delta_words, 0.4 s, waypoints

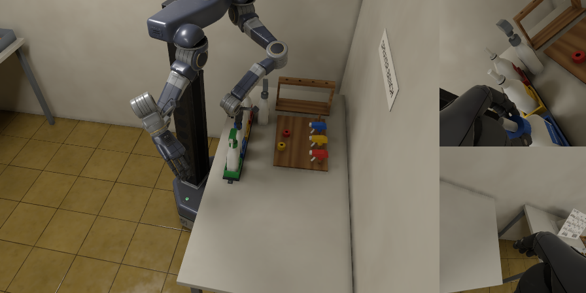R -166 919 834, 0 100 0, 71 0 -70, 96, tips 15 -12 123, 21 106 124, 4 106 125, -13 107 122, -28 104 102. L 56 1135 1282, -1 100 0, -20 0 -98, 27, tips 26 -25 124, 23 -69 125, 4 -66 125, -10 -43 56, -22 -42 51. Base. Camera 1331, -2 71 71, 100 3 0

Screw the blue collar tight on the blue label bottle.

R right 0r500500500 L up 1 away 1 cw 7 close 15t483467487i498518494m501514494r500500500l500500500 B500500500
